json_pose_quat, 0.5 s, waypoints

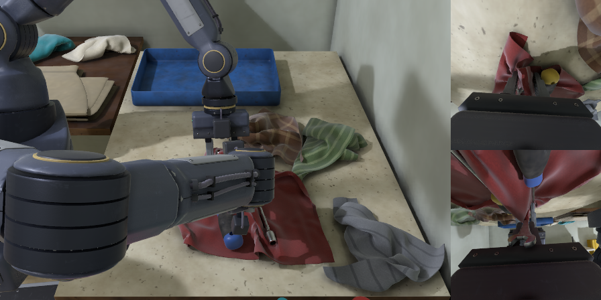R 479 -31 81, -4 84 -53, -100 -5 0, 13. L 477 33 16, -1 -35 -94, 100 -3 0, 32. Base. Camera 398 -712 611, 9 80 -59, 99 -11 0
{"right": {"position": [0.479, -0.031, 0.081], "rotation": [0.333, -0.635, 0.603, 0.350], "gripper": 0.013}, "left": {"position": [0.477, 0.033, 0.016], "rotation": [0.123, 0.705, 0.687, -0.125], "gripper": 0.032}, "base": [0.000, 0.000, 0.000]}

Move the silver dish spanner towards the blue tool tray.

{"right": {"position": [0.479, -0.029, 0.087], "rotation": [0.338, -0.632, 0.601, 0.355], "gripper": 0.000}, "left": {"position": [0.475, 0.033, 0.008], "rotation": [0.122, 0.706, 0.687, -0.124]}}
